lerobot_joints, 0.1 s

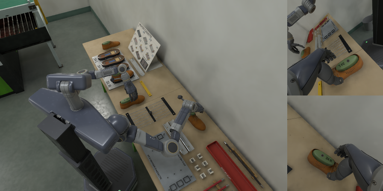R joints 67 74 -78 72 56 -61 25, 583 -482 945, 0 0 -100, 94 -35 0, 73, tips 15 3 124, 21 91 126, 4 91 125, -13 92 122, -27 91 109. L joints 22 71 -76 73 102 -84 -70, 458 7 945, 0 0 -100, 47 88 0, 73, tips 15 -3 124, 21 -91 125, 4 -91 126, -12 -91 121, -27 -93 108. Torso joints 587. Base. Camera -235 -601 2129, 51 35 -79, 54 -84 -2
{"right_j1.pos": 67.4, "right_j2.pos": 73.6, "right_j3.pos": -78.2, "right_j4.pos": 71.6, "right_j5.pos": 55.9, "right_j6.pos": -61.4, "right_j7.pos": 24.9, "right_grip.pos": 76, "right_thumb_x.pos": 15.2, "right_thumb_y.pos": 3.1, "right_thumb_z.pos": 124.3, "right_index_x.pos": 20.8, "right_index_y.pos": 90.8, "right_index_z.pos": 125.6, "right_middle_x.pos": 4.0, "right_middle_y.pos": 90.9, "right_middle_z.pos": 125.2, "right_ring_x.pos": -12.5, "right_ring_y.pos": 91.6, "right_ring_z.pos": 121.8, "right_little_x.pos": -27.1, "right_little_y.pos": 90.6, "right_little_z.pos": 108.7, "left_j1.pos": 21.8, "left_j2.pos": 71.3, "left_j3.pos": -75.6, "left_j4.pos": 73.4, "left_j5.pos": 102.3, "left_j6.pos": -84.3, "left_j7.pos": -69.6, "left_grip.pos": 76, "left_thumb_x.pos": 14.7, "left_thumb_y.pos": -2.7, "left_thumb_z.pos": 124.3, "left_index_x.pos": 21.1, "left_index_y.pos": -90.7, "left_index_z.pos": 125.4, "left_middle_x.pos": 3.5, "left_middle_y.pos": -90.6, "left_middle_z.pos": 125.6, "left_ring_x.pos": -12.5, "left_ring_y.pos": -91.3, "left_ring_z.pos": 121.2, "left_little_x.pos": -27.5, "left_little_y.pos": -92.9, "left_little_z.pos": 107.9, "t1.pos": 586.7, "forward.pos": 0.0, "left.pos": 0.0, "turn_left.pos": 0.0}

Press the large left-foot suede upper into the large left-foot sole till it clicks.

{"right_j1.pos": 67.0, "right_j2.pos": 70.2, "right_j3.pos": -79.7, "right_j4.pos": 69.8, "right_j5.pos": 53.2, "right_j6.pos": -58.0, "right_j7.pos": 24.9, "right_grip.pos": 75, "right_thumb_x.pos": 15.4, "right_thumb_y.pos": 3.3, "right_thumb_z.pos": 124.2, "right_index_x.pos": 20.8, "right_index_y.pos": 90.2, "right_index_z.pos": 125.6, "right_middle_x.pos": 4.0, "right_middle_y.pos": 90.7, "right_middle_z.pos": 125.2, "right_ring_x.pos": -12.6, "right_ring_y.pos": 91.6, "right_ring_z.pos": 121.9, "right_little_x.pos": -27.6, "right_little_y.pos": 92.6, "right_little_z.pos": 107.9, "left_j1.pos": 21.6, "left_j2.pos": 68.4, "left_j3.pos": -78.1, "left_j4.pos": 71.4, "left_j5.pos": 100.8, "left_j6.pos": -82.0, "left_j7.pos": -73.0, "left_grip.pos": 76, "left_thumb_x.pos": 14.8, "left_thumb_y.pos": -2.6, "left_thumb_z.pos": 124.4, "left_index_x.pos": 21.1, "left_index_y.pos": -91.3, "left_index_z.pos": 125.4, "left_middle_x.pos": 3.5, "left_middle_y.pos": -90.8, "left_middle_z.pos": 125.6, "left_ring_x.pos": -12.5, "left_ring_y.pos": -91.5, "left_ring_z.pos": 121.2, "left_little_x.pos": -28.1, "left_little_y.pos": -93.3, "left_little_z.pos": 108.3, "t1.pos": 586.2, "forward.pos": 0.0, "left.pos": 0.1, "turn_left.pos": 0.0}
